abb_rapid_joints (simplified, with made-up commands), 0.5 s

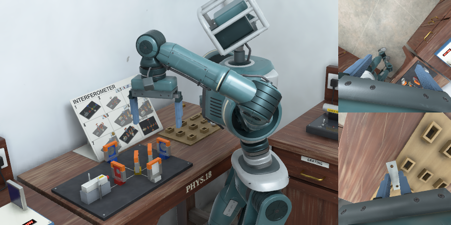R joints 50 138 -114 126 -94 31 -100, 22 -511 918, 0 0 -100, 100 -10 0, 21. L joints 160 61 -127 93 -58 115 -89, 360 379 1329, 0 1 -100, 89 -46 0, 110. Torso joints 474. Base. Camera 455 1520 1824, -10 -92 -38, -99 14 -7
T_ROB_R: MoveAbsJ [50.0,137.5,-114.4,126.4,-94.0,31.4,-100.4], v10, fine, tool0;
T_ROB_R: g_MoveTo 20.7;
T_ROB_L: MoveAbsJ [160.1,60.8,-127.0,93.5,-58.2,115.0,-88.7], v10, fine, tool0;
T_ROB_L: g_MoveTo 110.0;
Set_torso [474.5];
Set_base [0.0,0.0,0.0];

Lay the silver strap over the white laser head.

T_ROB_R: MoveAbsJ [49.9,137.5,-114.3,126.5,-94.2,31.5,-100.2], v150, fine, tool0;
T_ROB_R: g_MoveTo 0.2;
T_ROB_L: MoveAbsJ [159.9,60.7,-127.1,93.2,-58.3,114.9,-88.9], v300, fine, tool0;
Set_base [-34.9,-35.7,11.2];
